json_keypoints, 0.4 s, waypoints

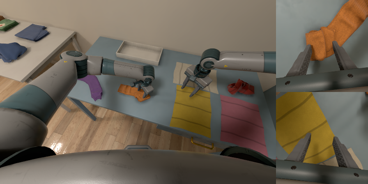R 503 -314 988, 1 0 -100, 84 55 1, 60. L 552 -29 881, 14 9 -99, 83 54 17, 57. Base. Head 0 58. Camera 125 -2 1583, 53 0 -85, 0 -100 0
{"right": {"points": [501.8, -313.7, 1107.9, 469.0, -335.3, 987.6, 536.1, -291.7, 988.1]}, "left": {"points": [535.0, -39.8, 999.4, 584.2, -8.0, 887.8, 520.3, -49.5, 874.6]}, "base": [0.0, 0.0, 0.000], "head": [0.000, 1.011]}

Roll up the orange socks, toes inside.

{"right": {"points": [501.6, -313.9, 1107.9, 468.9, -335.5, 987.6, 536.0, -291.9, 988.2]}, "left": {"points": [519.6, -52.0, 993.1, 572.4, -19.0, 884.0, 510.7, -57.1, 867.9]}, "base": [-0.1, 0.0, 0.000], "head": [0.002, 1.011]}
